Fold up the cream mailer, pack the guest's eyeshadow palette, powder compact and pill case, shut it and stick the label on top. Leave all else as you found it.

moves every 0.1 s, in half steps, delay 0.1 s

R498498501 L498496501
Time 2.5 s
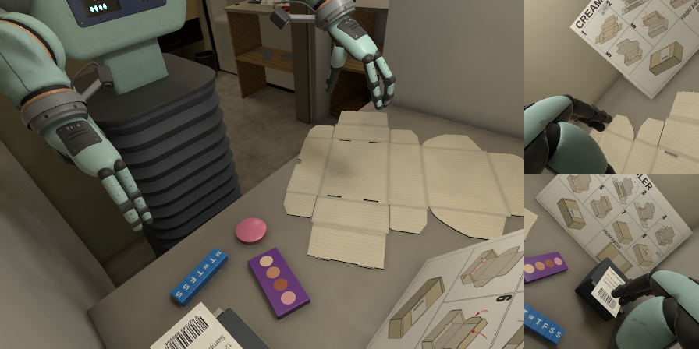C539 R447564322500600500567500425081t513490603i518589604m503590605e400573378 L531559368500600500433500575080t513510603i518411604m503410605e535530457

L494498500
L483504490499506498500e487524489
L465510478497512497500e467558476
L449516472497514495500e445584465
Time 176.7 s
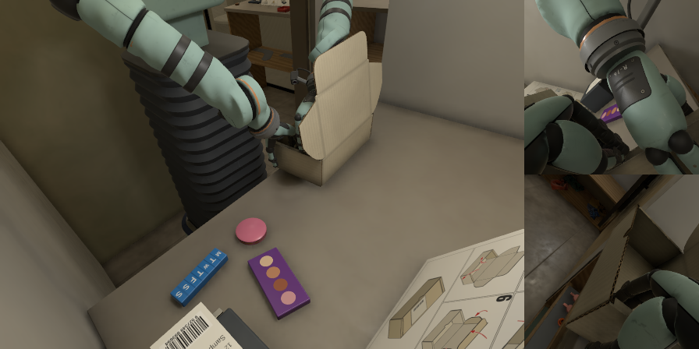C539 R500605389496600497582505558032t513517604i518561605m504562605e432509380 L511590379487595472541531586000t510461603i517460605m503458606e540526476

Lt505488495i500510496m501506497
Lt504490496i499509496
L499496502t504493498i499505498m501504498
Lt503495498i498502499
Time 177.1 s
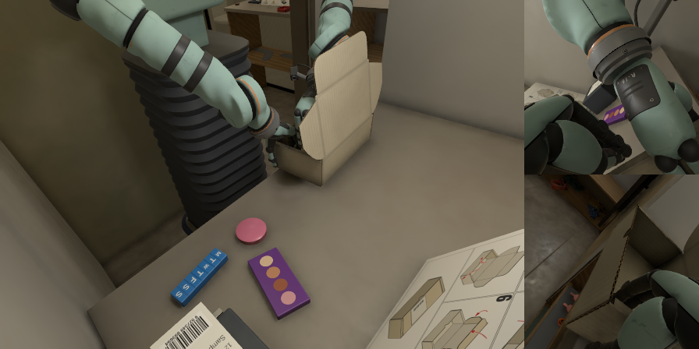C539 R500605389496600497582505558032t513517604i518561605m504562605e432509380 L511588379487595472541531586000t510460603i518463604m503458606e541525476

Lt502500500i500499500m501502499
Lt502503501i501497501m501500500
Lt501503500
Lt501501500m500501499
hold
Lt501500500
Rt500494500i499506500m500505500 L503490512502502499500t501502500i501497501m500500499
Rt500489500i499511500m500511500 L513476525505504497500t500511501i502489503m499491501
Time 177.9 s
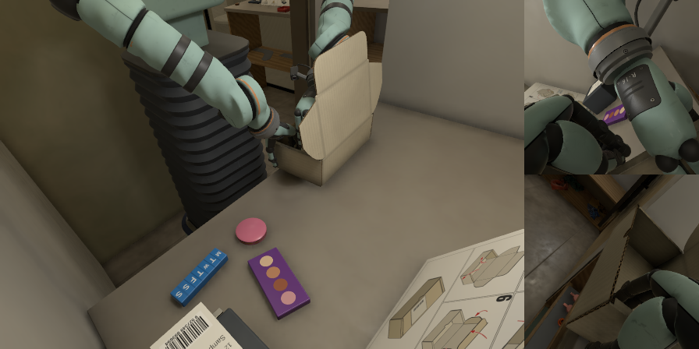C539 R500605389496600497582505558032t513517604i518561605m504562605e432509380 L511588379487595473541530586000t510462602i519461604m503457606e541524477

Rt500484500i500515500m500515500 L526474545511506493500t500520502i502479503m499484501
Rt500488500 L538486564516510490500t500522501i501477501m499482500
R499478502 L545494575520512488500t501515500i501486499m501486499
R499442502 L546498579520512488500t501508500i499492498m501493499e533474539
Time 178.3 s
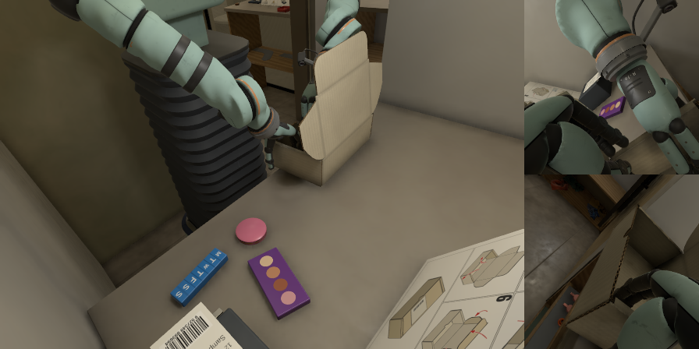C539 R500604389496600497582505558061t513503605i518576605m504576605e432507379 L518585390492598482547520586025t510480604i520443608m502442606e549517484

R501422504 L548500578520514488500i499495499e529474538
R503420503 L548500578522514488500t501501501
R524436506502502499500 L548500578522512488500i499498499
R558466515503508497500 L548500578522512488500t501499500
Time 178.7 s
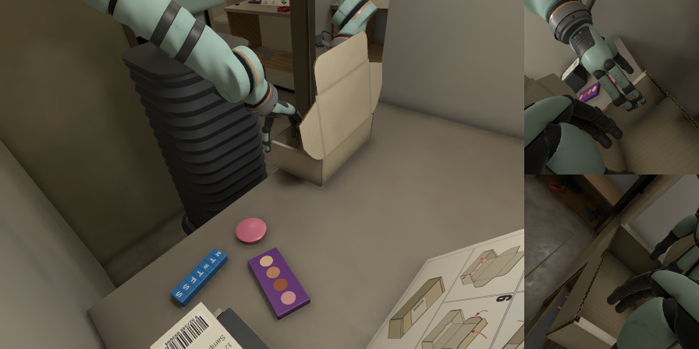C539 R501589389496600497582505557063t513501604i518577605m504577605e432494379 L530585408500600497556503582035t511485604i519437606m503437605e555510493

R578490520505512495500 L544504571520512488500t501499500i499500499
R580506520504512493500 L537514560518510489500t501499500i499500500
R562526516503510495500 L526524543512508493500
R532548510 L510532522
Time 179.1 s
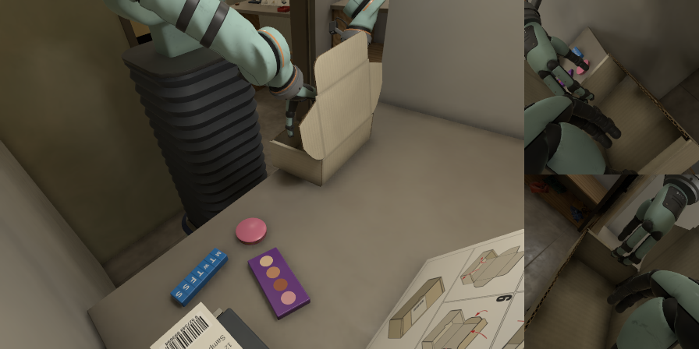C539 R517588393499600500586501551064t513501604i518577605m504577605e442501385 L539588422508599509562488577034t512484604i518437605m503437605e558509499

R509562504 L500540508
R500570500 L496544501e490528486
R496554501 L496534501
R496524501
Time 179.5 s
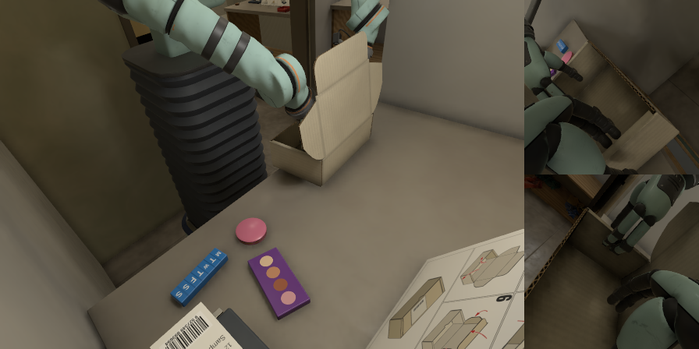C539 R520602394499600501587500550064t513501604i518577605m504577605e445514389 L540597424509599511563486576034t512484604i518437605m503437605e556514498

L499500502
hold
hold
hold
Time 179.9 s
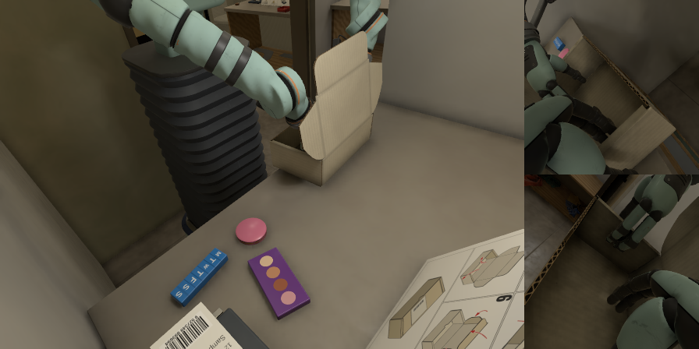C539 R520604394500600501587500550064t513501604i518577605m504577605e445515390 L540598424509599511563486576034t512484604i518437605m503437605e556515498

hold
R496496499 L498496499
hold
L496496499
R496496501
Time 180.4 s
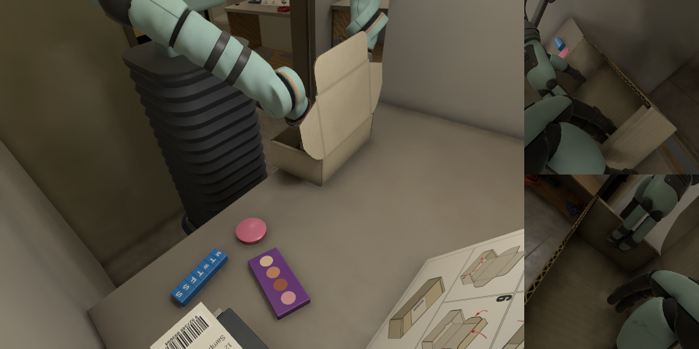C539 R520604394500600501587500550064t513501604i518577605m504577605e444515390 L540598424509599511563486576034t512484604i518437605m503437605e556515498

hold
Lt500498500i500503500m500503500
Lt500495500i500505500m500505500
Li500505500m500505500
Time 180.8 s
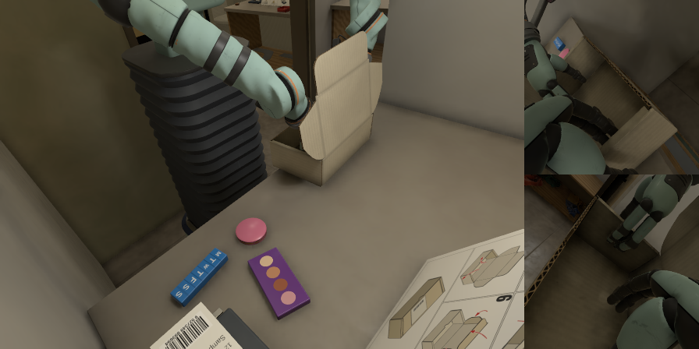C539 R520604394500600501587500550064t513501604i518577605m504577605e444515389 L540598424509599511563486576030t512483604i518439605m503439605e556515498

Lt500496500i500505500m500505500
Lt500496500i500505500m500505500
Lt500496500i500505500m500506500
Lt500496500i500505500m500506500
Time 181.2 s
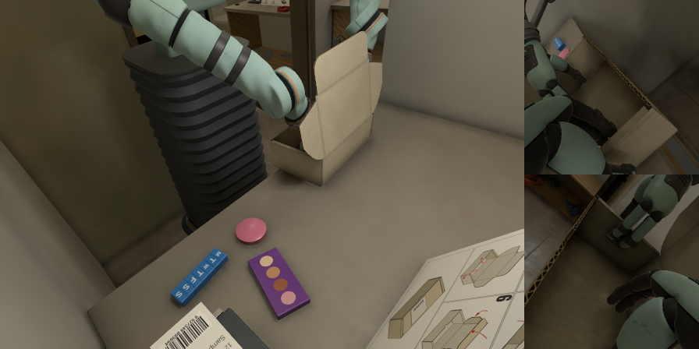C539 R520604394500600501587500550064t513501604i518577605m504577605e444515389 L540598424509599511563486576019t513478604i518445605m503445606e556515498

Lt500496500i500505500m500506500
Lt500496500i500505500m500505500
Lt500496500i500504500
Lt500495500
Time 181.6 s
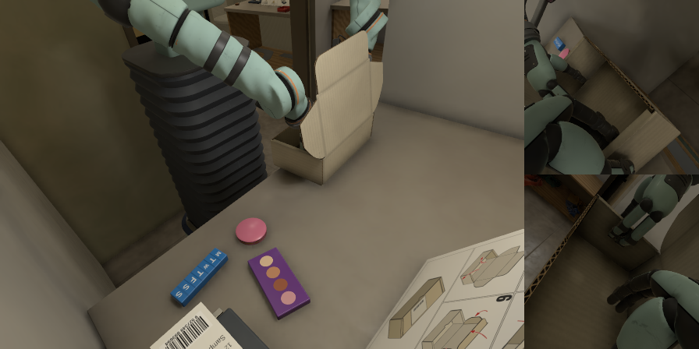C539 R520604394500600501587500550064t513501604i518577605m504577605e444515389 L540598423509599511563486576010t513473605i518451606m503451606e556515498

Lt500499499
Lt501491497i499506498m501505498
Lt502484494i499511495m501507496
Lt502483494i499511495m501507496
Lm500507497
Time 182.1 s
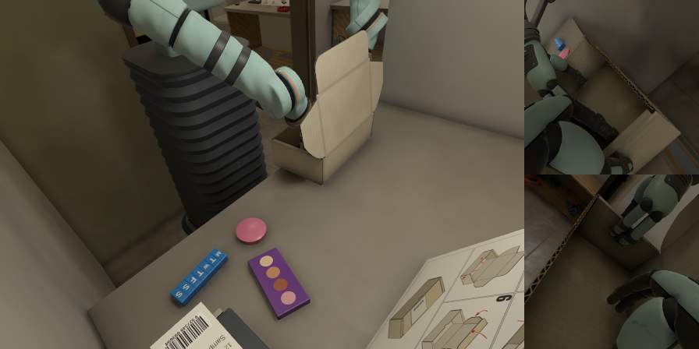C539 R520604394500600501587500550064t513501604i518577605m504577605e444515389 L540598424509599511563486576005t513471604i517454605m504453605e556515498

Lt502483494i500510496
Lt502482493
Lt502483493
Lt501485494i499509496
Lt501486495i498508497m501506497e497528511
Lt501487496e494554522
Lm500505498e488564526
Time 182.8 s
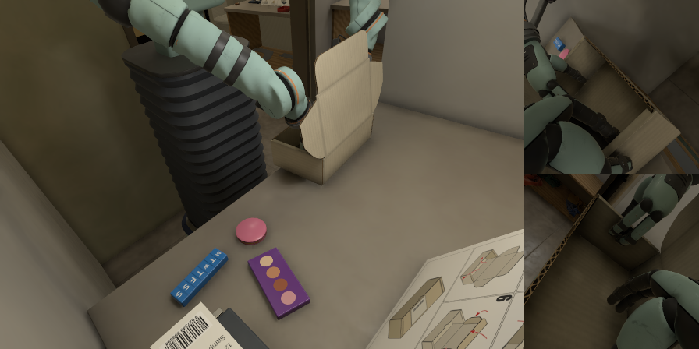C539 R520604394500600501587500550064t513501604i518577605m504577605e444515389 L540598423509599511563486576005t513471604i518454605m504453605e556520501

Lt501488496i500507497m500505498e483566523
Le479566516
Lt501489496i500506498e473568514
Le468568511
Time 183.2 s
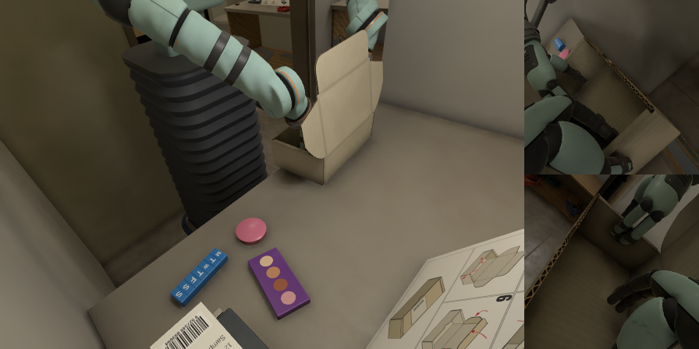C539 R520604394500600500587500550064t513501604i518577605m504577605e444515390 L540598424509599511563486576005t513471604i518454605m503453605e551535506

Le462566504
Le456566499
Le462552496
hold
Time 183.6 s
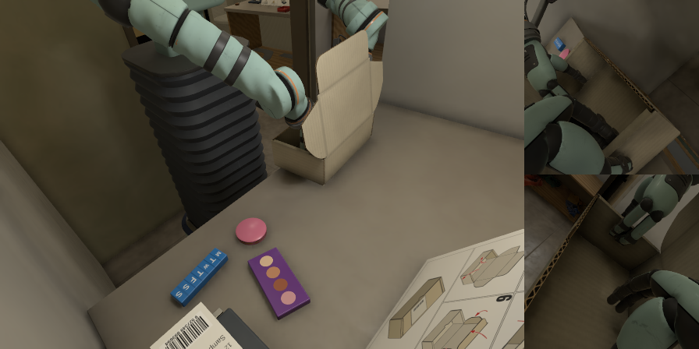C539 R520604394500600501587500550064t513501604i518577605m504577605e444515389 L540598424508599511563486576005t513471604i517453605m503453605e543548507

hold
hold
R496496501
R490496501 L491496498 B502501502
